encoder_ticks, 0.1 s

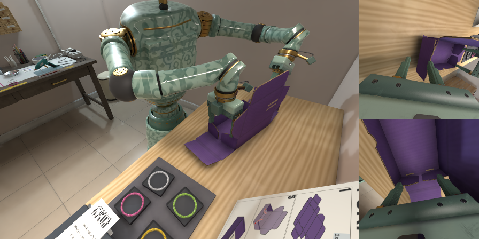R joints 95 23 -83 86 120 -114 11, 556 -93 73, 0 0 -100, 100 -2 0, 89. L joints 84 52 -65 94 125 -92 64, 565 210 109, 10 -49 -86, -6 -87 49, 44. Torso joints 227. Base. Camera 830 -463 475, -64 44 -63, 61 79 -7
3129,2308,1109,3027,3414,747,2178,89,2999,2635,1307,3122,3471,1006,2776,44,227,0,0,2048

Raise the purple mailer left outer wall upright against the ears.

3114,2308,1108,3024,3394,756,2170,89,2894,2651,1363,3063,3528,1090,2611,44,226,0,0,2048
